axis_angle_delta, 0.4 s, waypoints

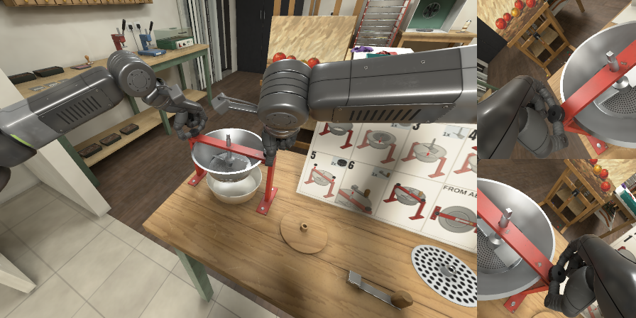R 521 -4 986, 0 0 -100, 100 -9 0, 11, tips 17 27 106, 18 63 107, 7 44 72, -10 40 64, -21 39 58. L 594 218 986, 0 0 -100, -89 45 0, 10, tips 17 -29 106, 18 -64 107, 6 -43 72, -10 -40 64, -21 -39 58. Base. Camera 161 15 1281, 75 13 -65, 15 -99 -2

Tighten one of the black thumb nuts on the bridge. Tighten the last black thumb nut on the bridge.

right position: 0.0 0.1 0.1; rotation: -0.01 -0.01 -1.00 16.6; gripper: 0.0; thumb: 0.3 2.1 -0.9; index: 0.4 -1.9 -1.0; middle: 0.0 0.0 -0.4; ring: 0.0 0.0 -0.4; little: 0.1 0.1 -0.4
left position: 0.1 -0.1 0.1; rotation: 0.00 0.00 -1.00 23.6; gripper: 0.0; thumb: 0.3 -1.7 -0.7; index: 0.3 1.5 -0.8; middle: 0.0 0.0 -0.5; ring: 0.0 0.0 -0.4; little: 0.1 0.0 -0.3
base: 0.0 0.0 0.0
